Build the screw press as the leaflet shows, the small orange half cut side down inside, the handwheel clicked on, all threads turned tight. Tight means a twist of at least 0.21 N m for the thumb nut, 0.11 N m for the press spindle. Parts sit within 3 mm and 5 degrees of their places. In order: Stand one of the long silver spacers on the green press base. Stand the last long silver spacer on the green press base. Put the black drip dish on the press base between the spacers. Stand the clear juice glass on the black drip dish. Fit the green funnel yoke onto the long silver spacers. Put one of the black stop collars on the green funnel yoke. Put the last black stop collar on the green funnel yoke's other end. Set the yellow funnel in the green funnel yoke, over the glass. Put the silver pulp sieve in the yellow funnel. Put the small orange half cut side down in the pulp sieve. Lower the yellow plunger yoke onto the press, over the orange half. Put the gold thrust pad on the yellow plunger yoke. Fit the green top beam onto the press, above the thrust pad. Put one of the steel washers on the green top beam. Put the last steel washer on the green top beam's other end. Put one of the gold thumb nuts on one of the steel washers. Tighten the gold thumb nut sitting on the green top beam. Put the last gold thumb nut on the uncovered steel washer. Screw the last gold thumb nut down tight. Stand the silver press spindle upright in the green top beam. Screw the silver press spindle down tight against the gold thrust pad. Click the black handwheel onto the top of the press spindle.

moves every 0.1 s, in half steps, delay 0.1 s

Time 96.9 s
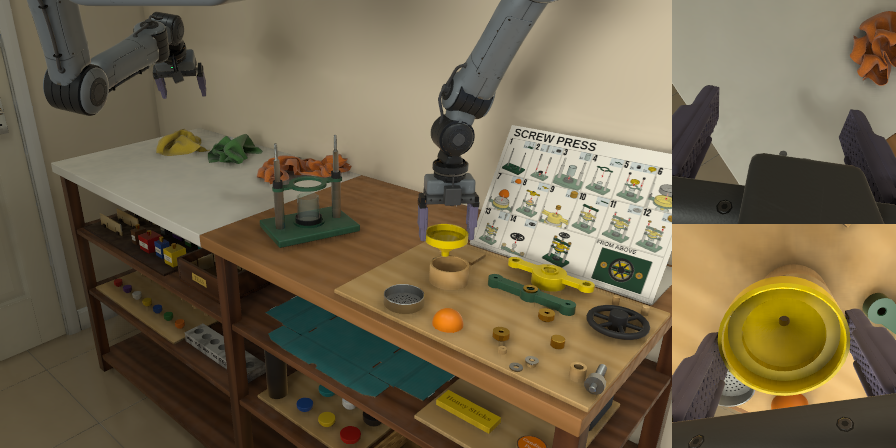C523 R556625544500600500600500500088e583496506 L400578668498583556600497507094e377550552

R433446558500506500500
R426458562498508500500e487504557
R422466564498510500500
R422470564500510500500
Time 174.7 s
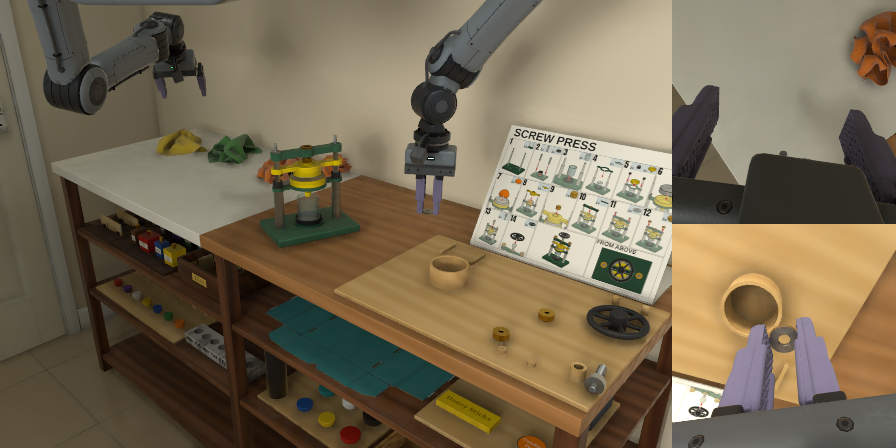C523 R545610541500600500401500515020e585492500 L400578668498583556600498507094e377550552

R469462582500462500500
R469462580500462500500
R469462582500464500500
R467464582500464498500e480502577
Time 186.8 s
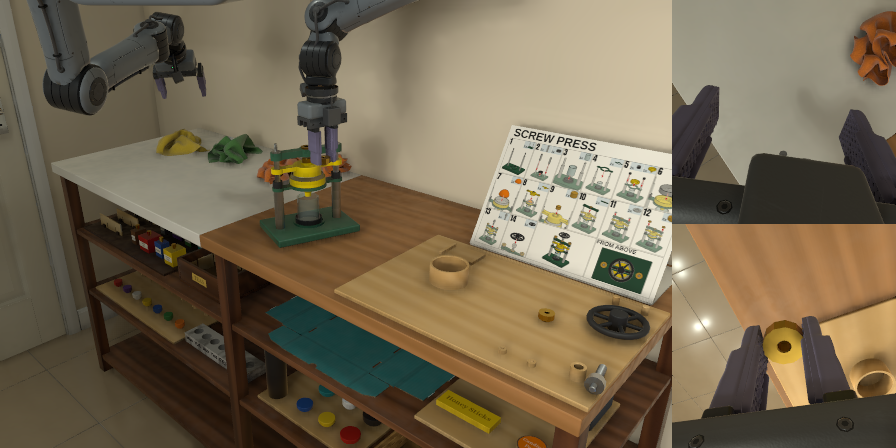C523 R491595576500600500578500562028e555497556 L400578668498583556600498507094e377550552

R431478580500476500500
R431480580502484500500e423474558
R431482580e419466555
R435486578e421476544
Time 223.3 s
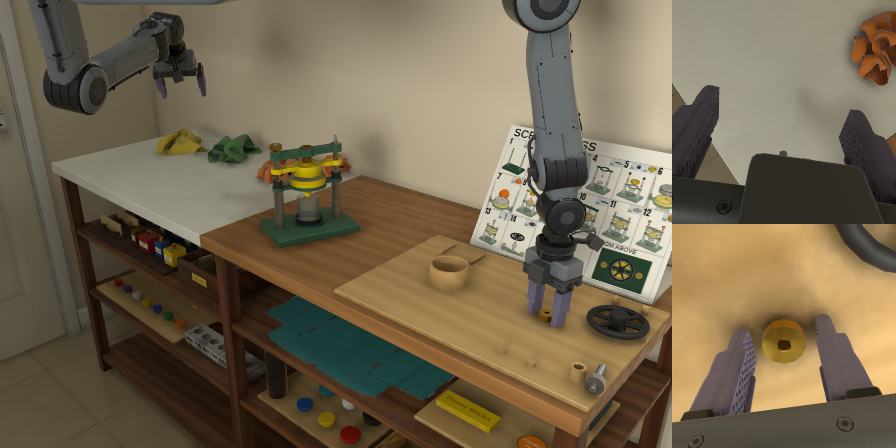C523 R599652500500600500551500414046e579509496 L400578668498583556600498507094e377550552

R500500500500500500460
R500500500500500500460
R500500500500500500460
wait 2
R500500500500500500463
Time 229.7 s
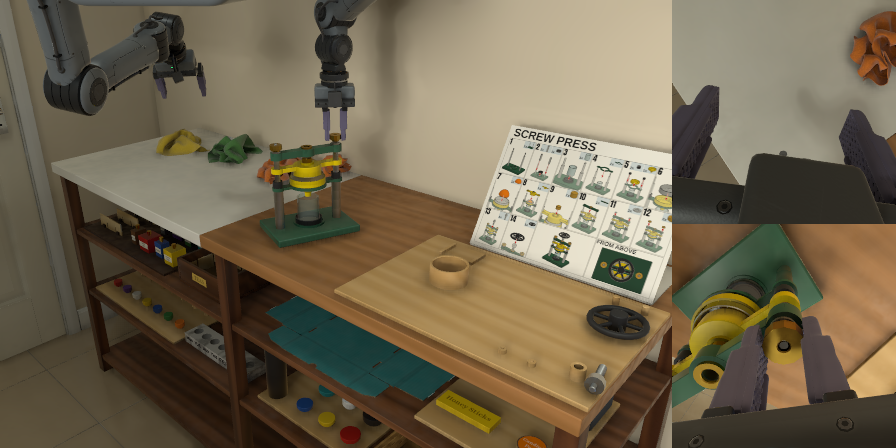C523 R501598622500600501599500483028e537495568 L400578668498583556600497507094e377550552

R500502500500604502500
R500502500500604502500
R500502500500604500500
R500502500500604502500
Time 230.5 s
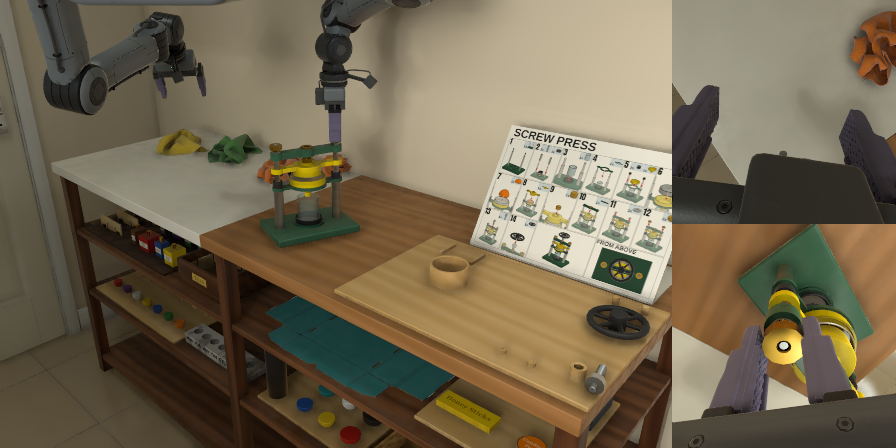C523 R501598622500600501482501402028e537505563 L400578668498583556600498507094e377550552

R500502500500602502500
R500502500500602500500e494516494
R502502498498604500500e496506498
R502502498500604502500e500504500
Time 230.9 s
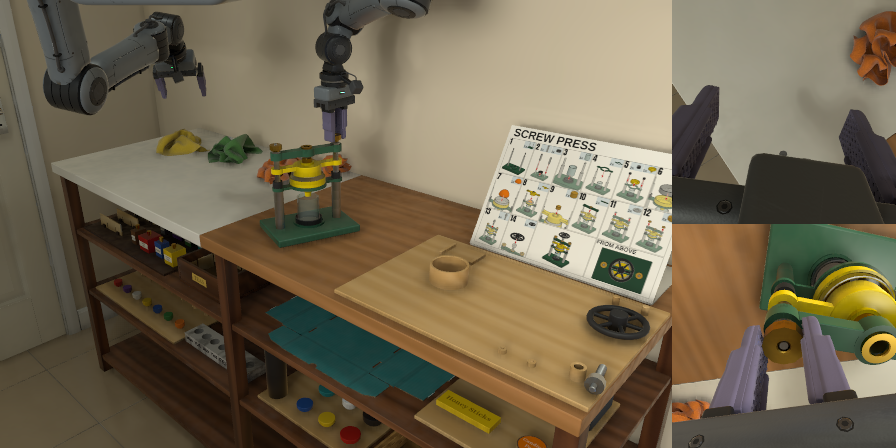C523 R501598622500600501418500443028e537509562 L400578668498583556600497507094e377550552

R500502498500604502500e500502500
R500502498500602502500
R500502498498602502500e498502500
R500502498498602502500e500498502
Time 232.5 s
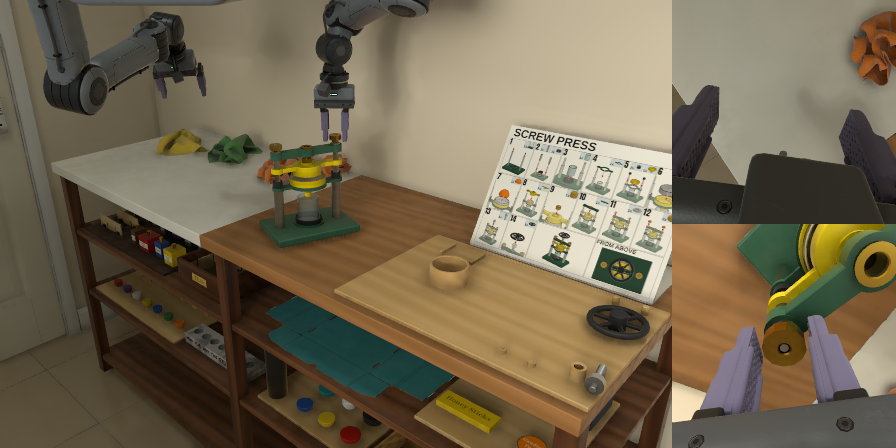C523 R501599622500600500401500488036e537507563 L400578668498583556600497507094e377550552

R500498502500392500500
R500498500500390500500
R498500500500390500500
R500500500502392500500
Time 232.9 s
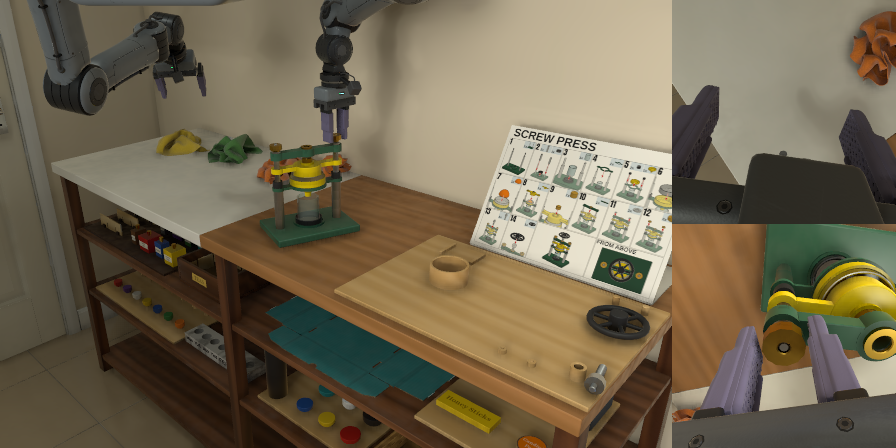C523 R501599622500600500442500419036e537502565 L400578668498583556600497507094e377550552

R500498500502392500500
R502500498500392498500
R500500500500392498500e493466516
R500500502500392500500
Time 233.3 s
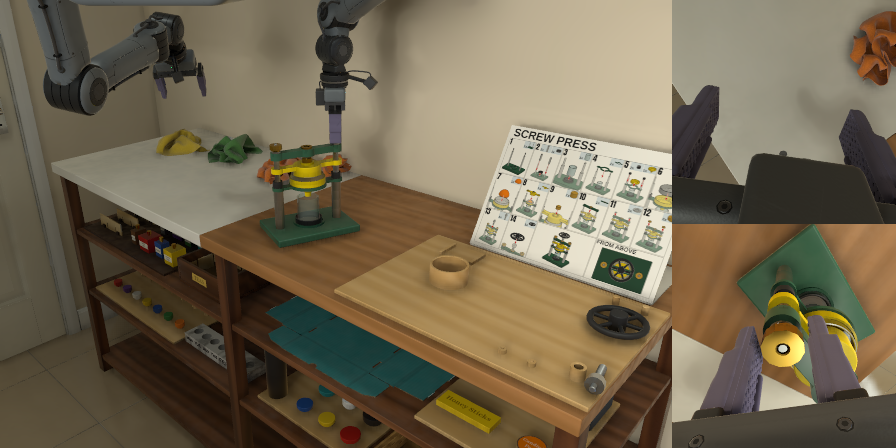C523 R501599622500600501521501402036e537496568 L400578668498583556600498507094e377550552

R502500502500390500500
R500500500500390500500
R498500498502392500500
R500500500502392500500
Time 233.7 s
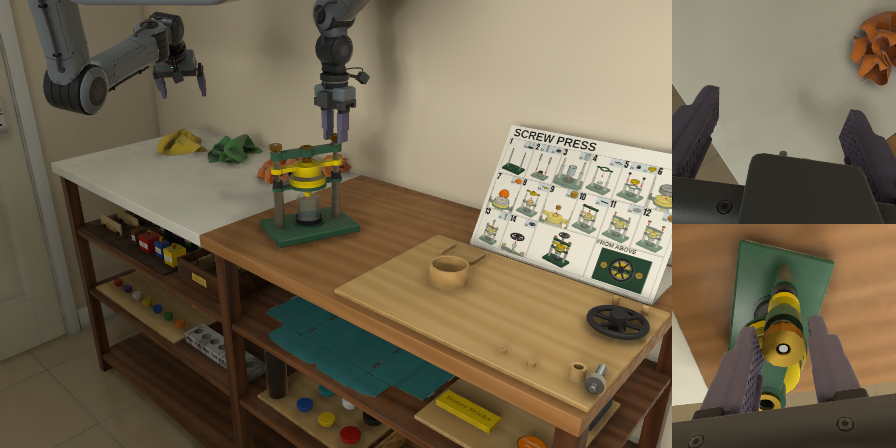C523 R501599622499600501586501450036e536490570 L400578668498583556600498507094e377550552

R500500500500392498500
R498498500500392500500
R500500500500392500500
R502500500500392500500
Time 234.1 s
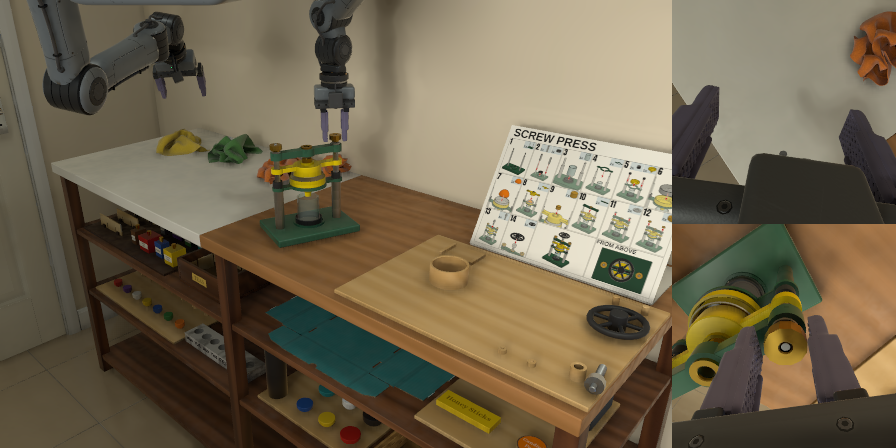C523 R501599622500600500596500529036e533484572 L400578668498583556600497507094e377550552

R500500500500392500500e494486504
R500498500502392500500e502494500
R502500498500392500500e502498498
R500500502500390498500e498504500
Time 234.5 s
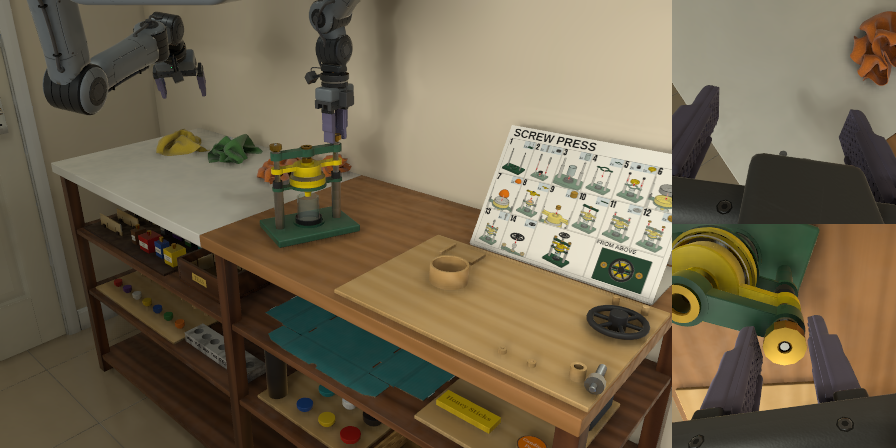C523 R501599622500600500543500590036e533482573 L400578668498583556600497507094e377550552

R498502502500390500500e498504500
R500500500500392500500
R502498500502400500464
R500500500500436500500
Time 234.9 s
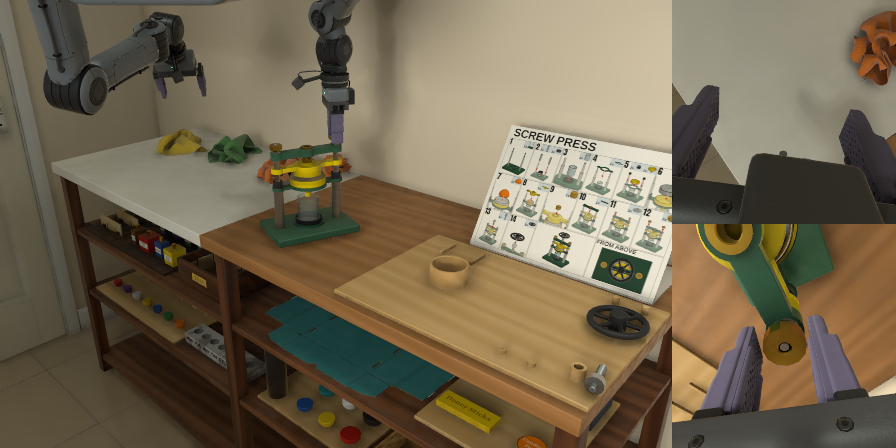C523 R501599622499600501464499593036e531479574 L400578668498583556600497507094e377550552

R500502498500476500500
hold
hold
hold
hold
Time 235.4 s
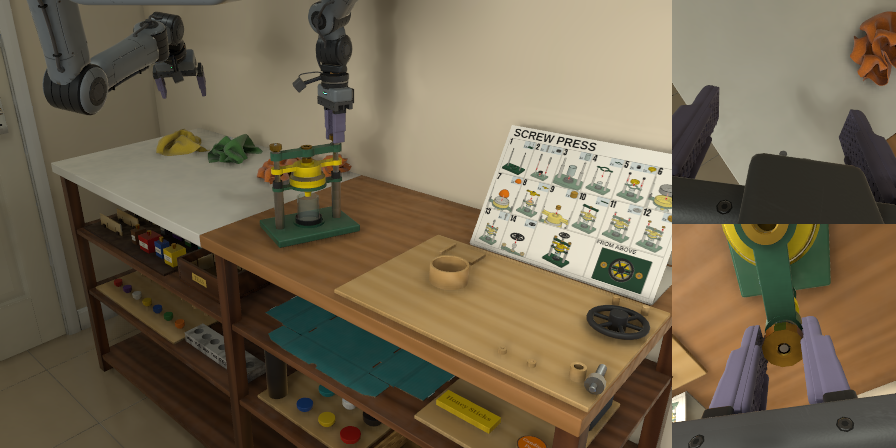C523 R501599622499600501454499589028e530479574 L400578668498583556600498507094e377550552

R500498500500546500500
R500498500500590500500
R500498500500604500500
R500498500500604500500
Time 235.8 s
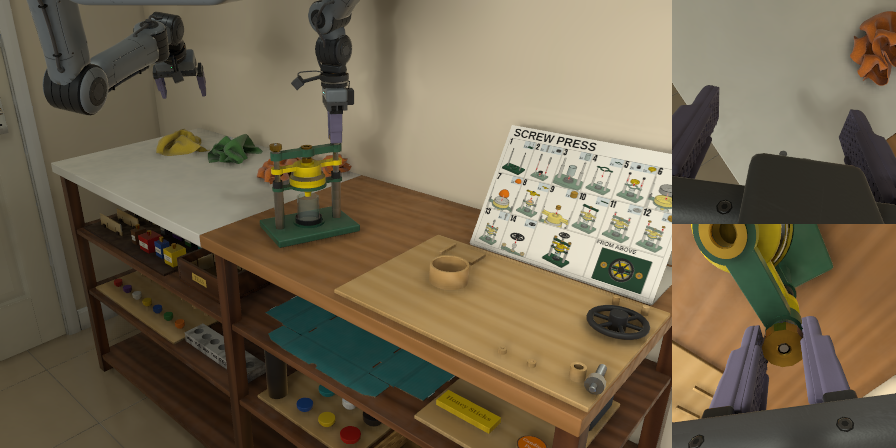C523 R501599622500600501506499600028e533483573 L400578668498583556600498507094e377550552

R500498500500606502500
R500498500500606502500
R500498500500604502500
R500498500500604502500
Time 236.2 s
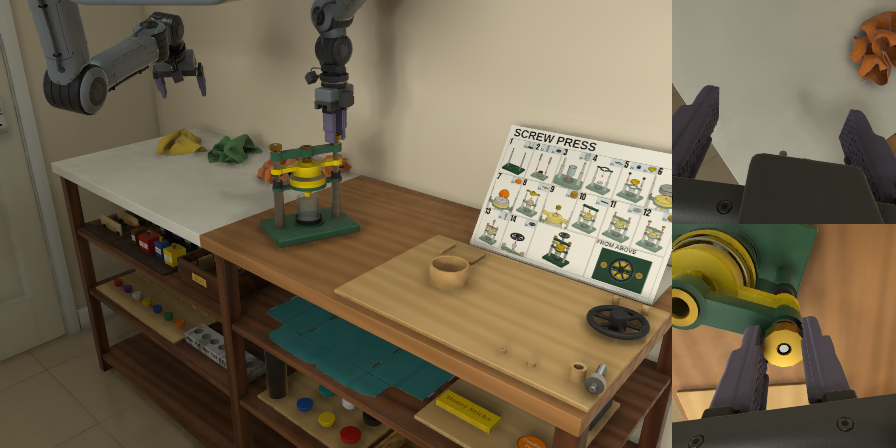C523 R501599622500600501576500565028e536490570 L400578668498583556600497507094e377550552

R500498500500606502500
R500498500498606502500
R500500500498604502500
R500500500500604502500
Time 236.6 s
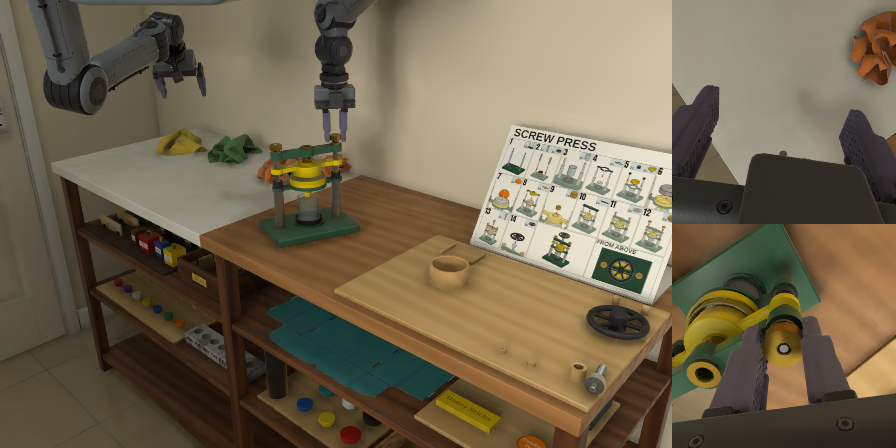C523 R501599622500600501600500490028e537496568 L400578668498583556600497507094e377550552

R500500500500606502500
R500500500500606502500
R500500500500604502500
R500500500500604502500
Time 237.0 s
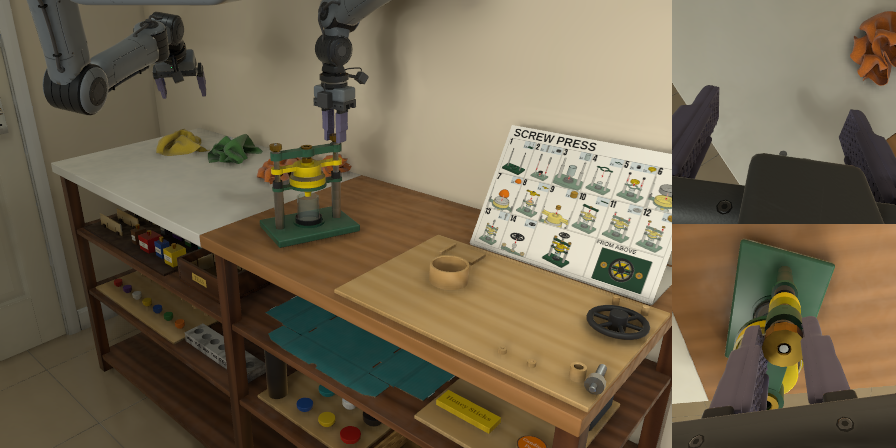C523 R501599622500600501562500422028e537502565 L400578668498583556600497507094e377550552

R500500500500606502500
R500500500500606502500
R500500500500604502500
R500500500500604502500
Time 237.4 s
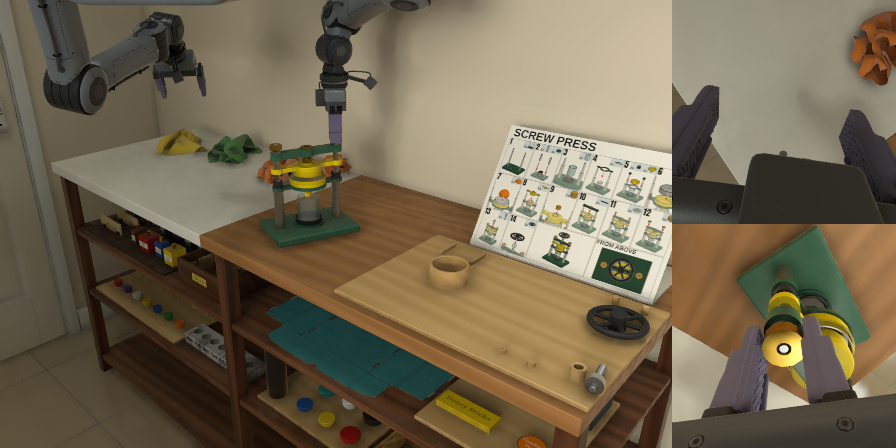C523 R501599622500600501487501401028e537507563 L400578668498583556600498507094e377550552

R500500500500606500500
R500500500500606500500e496514494
R500500500500604502500e502502498
R500500500500606502500
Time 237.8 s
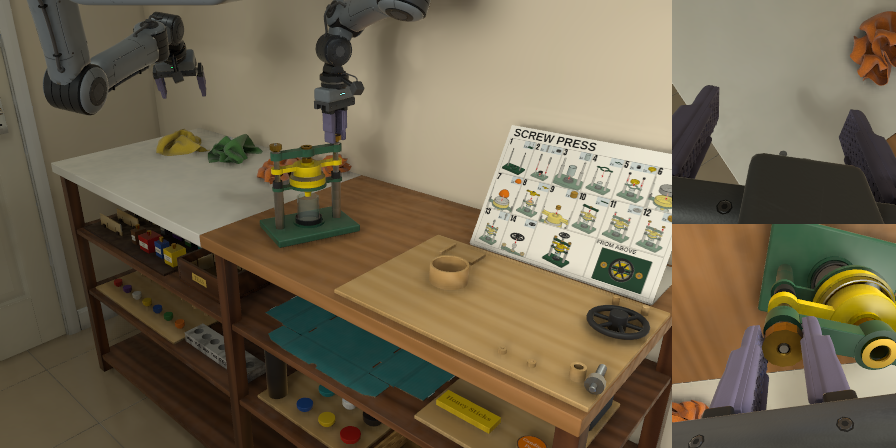C523 R501599622500600501420500440028e536510562 L400578668498583556600497507094e377550552

R500500500500606502500e502500498
R500500500500606502500
R500500500500606502500e502500500
R500500500500598502510
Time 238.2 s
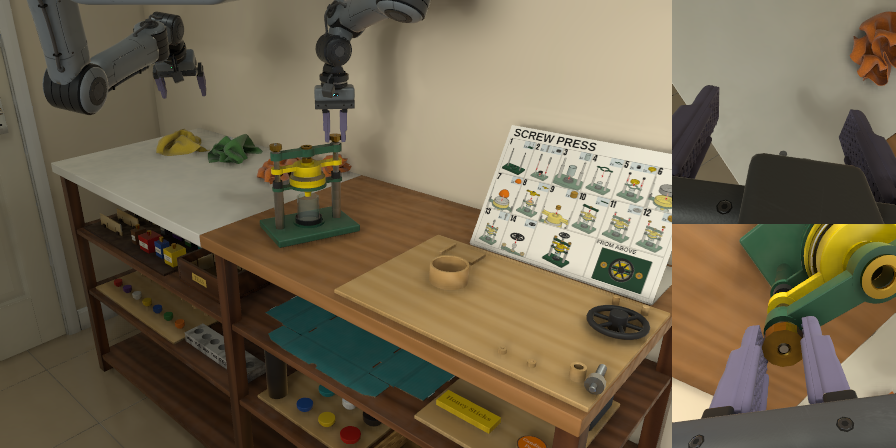C523 R501599622500600501401500517028e536510561 L400578668498583556600498507094e377550552

R500500500500560502508
hold
R500500500500504502500
R500500500500494500500
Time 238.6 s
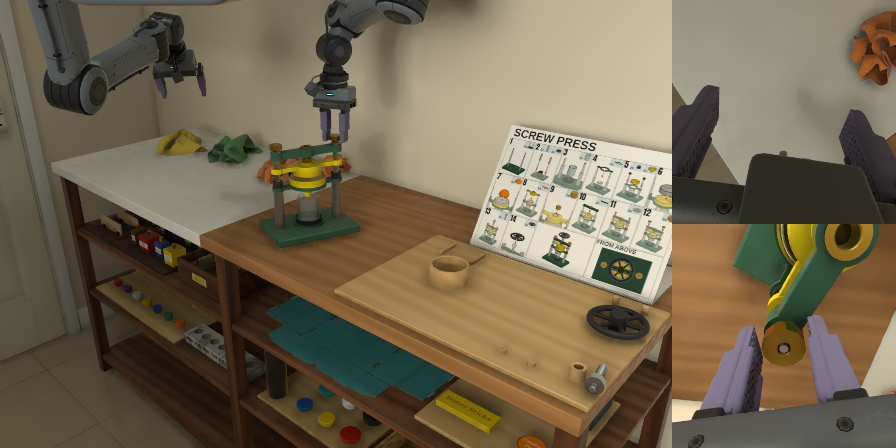C523 R501599622500600501410499543036e536511561 L400578668498583556600497507094e377550552

R500500500500454500500
R500498500500412500500
R502500500500396500500e507476510
R500500500500394500500
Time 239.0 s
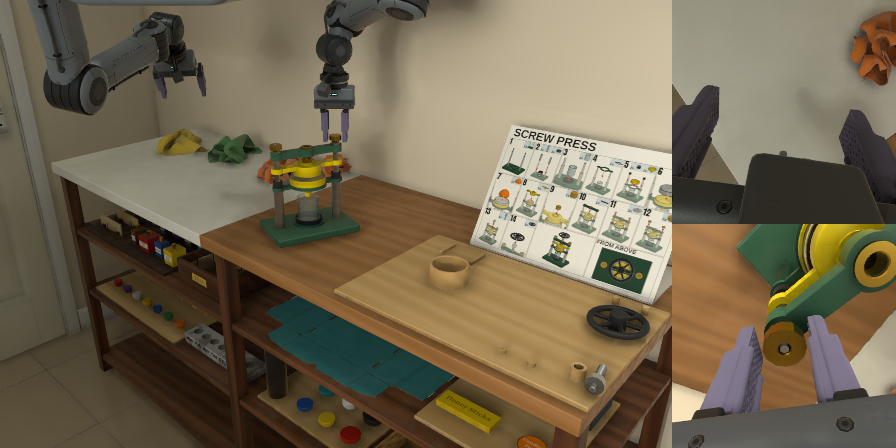C523 R501599622500600500401500490036e537508562 L400578668498583556600498507094e377550552

R498498500500392500500
R498500500502392500500
R500500500502392500500
R500500500500392500500
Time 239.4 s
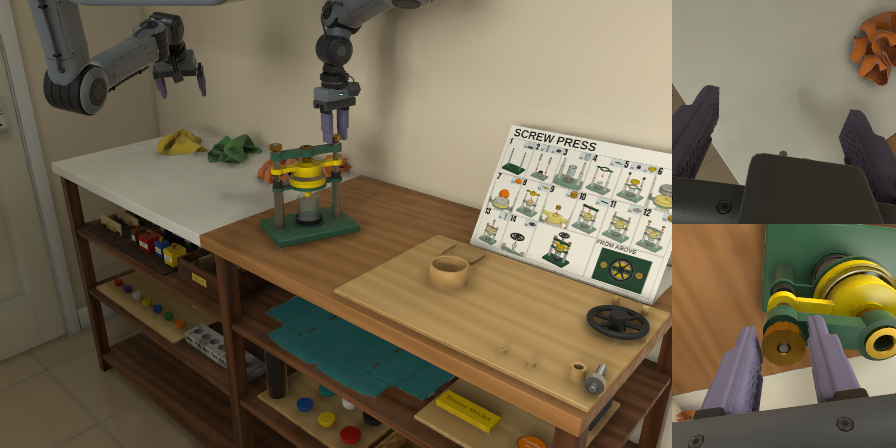C523 R501599622499600501440500420036e538504564 L400578668498583556600497507094e377550552

R500498500500392498500e497470514
R500500500500392498500
R500500500500392500500
R500500500500394500500
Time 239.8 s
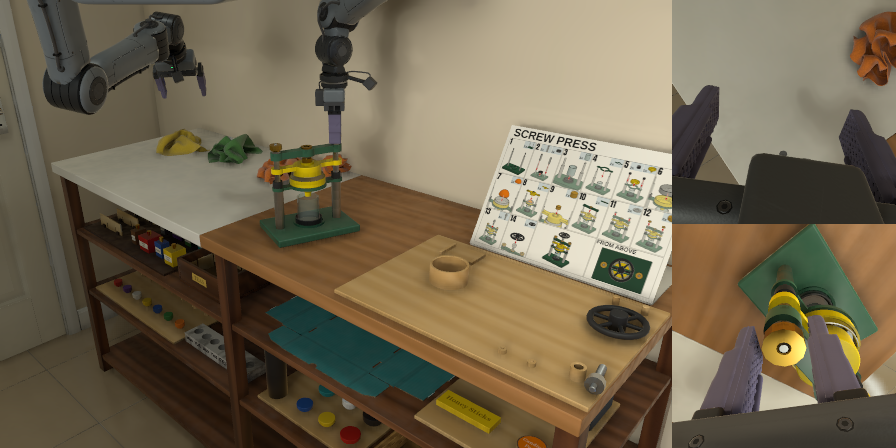C523 R501599622500600500518500402036e537498567 L400578668498583556600498507094e377550552

R500500500500394500500
R500500500500392500500
R500498500502392500500e497468514
R500498500502394500500
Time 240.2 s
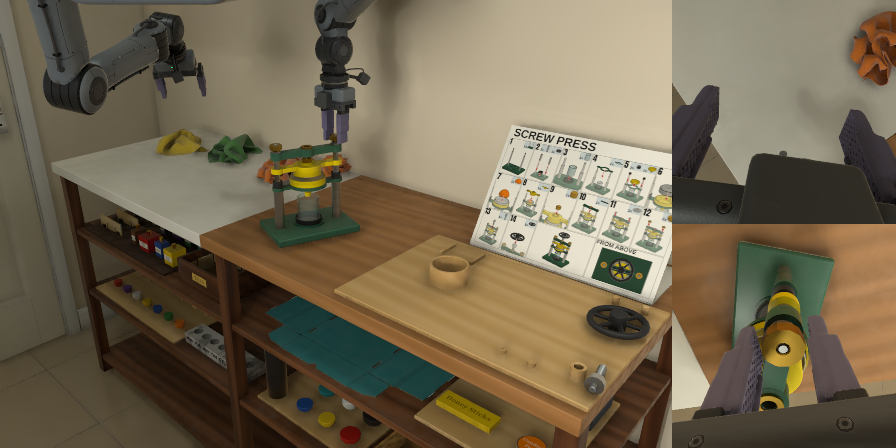C523 R501599622500600501584501446036e536492569 L400578668498583556600498507094e377550552

R500500500500394500500
R500500500500392500500
R500500500500392500500
R500500500500394500500
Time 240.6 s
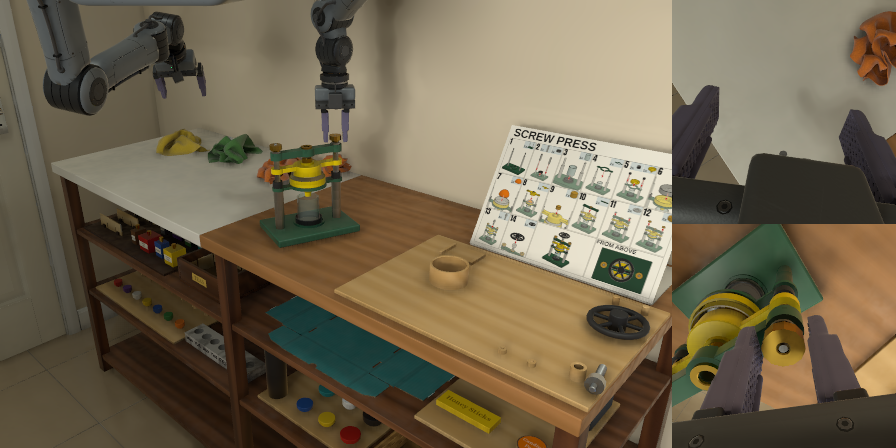C523 R501599622500600500597500525036e534486572 L400578668498583556600497507094e377550552

R500500500502394500500
R500500500502392500500e494484506
R500500500500392498500e496498502
R500500500500394498500e500500498
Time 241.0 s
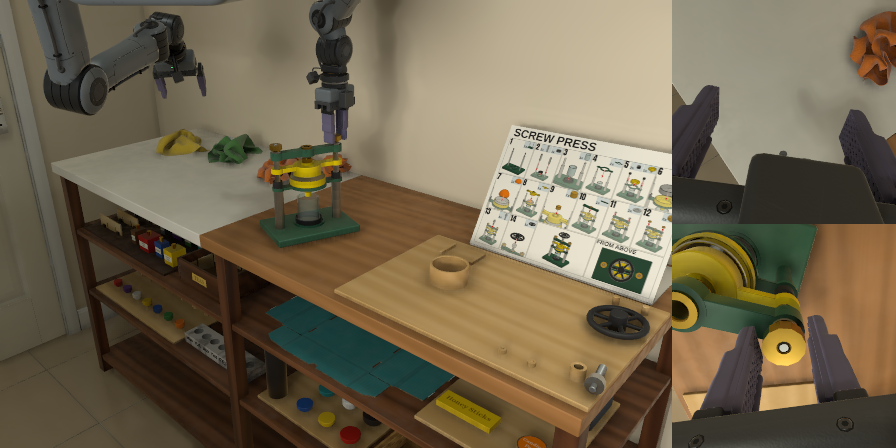C523 R501599622500600501548500588036e532482573 L400578668498583556600498507094e377550552

R500500500500394500500e502502498
R502500500500392500500
R500500500500392500500
R498498502500400500464
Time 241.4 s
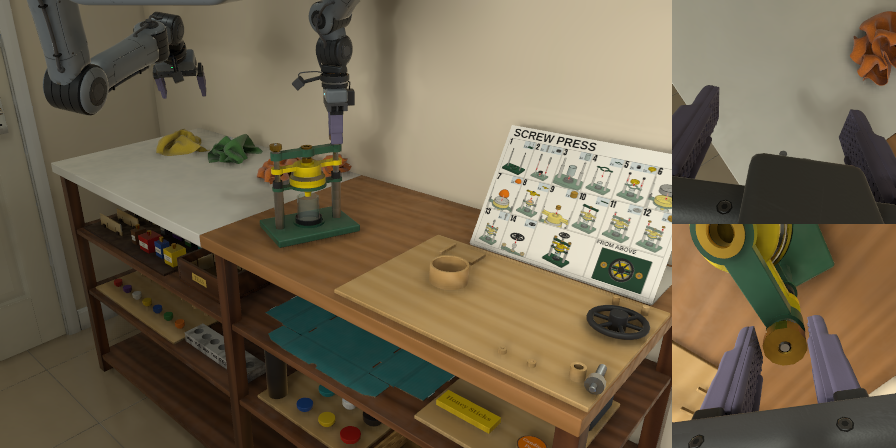C523 R501599622500600501469499595036e531480574 L400578668498583556600497507094e377550552

R500500500500438500500
R500500500500476500500
hold
R500500500
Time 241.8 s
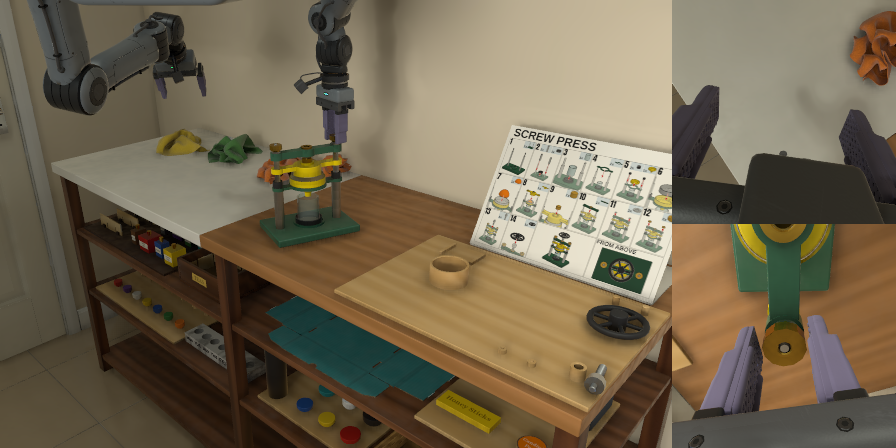C523 R501599622500600500443499582029e529477575 L400578668498583556600498507094e377550552

hold
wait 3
R500500500500546500500
R500500500500592500500
R500500500500606500500
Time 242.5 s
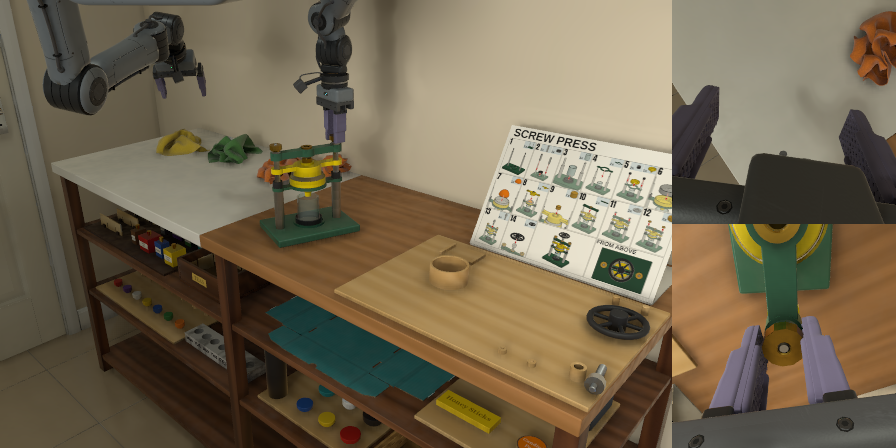C523 R501599622500600501464499593028e531480574 L400578668498583556600497507094e377550552

R500500500500606500500
R500500500500606502500
R500500500500608502500
R500500500500608502500
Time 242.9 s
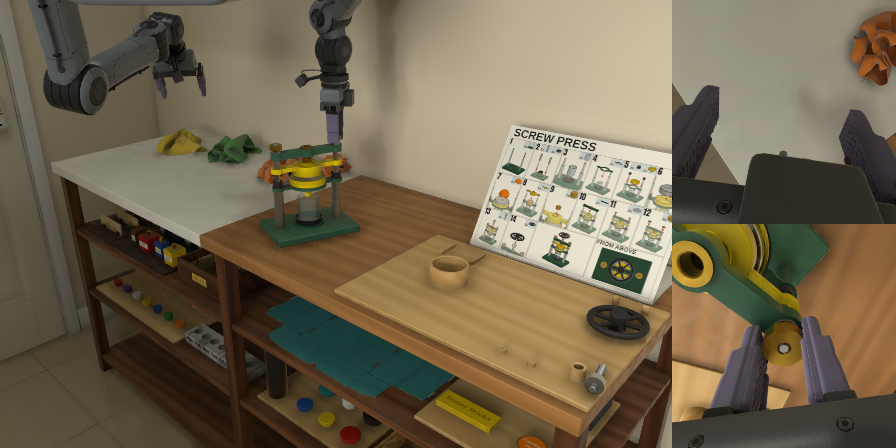C523 R501599622500600501543499590028e535487571 L400578668498583556600497507094e377550552

R500500500500606502500
R500500500500608502500
R500500500500608502500
R500500500500606502500
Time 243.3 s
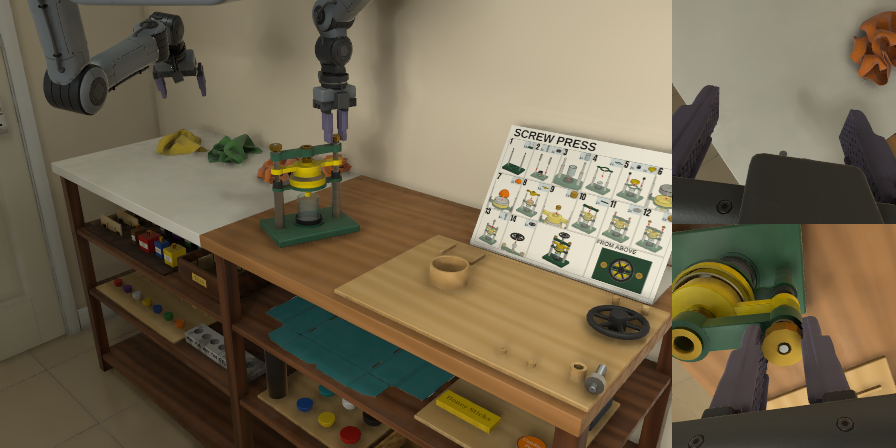C523 R501599622500600501595500530028e537494569 L400578668498583556600497507094e377550552

R500500500500606502500
R500500500500608502500
R500500500500608502500
R500500500500608502500
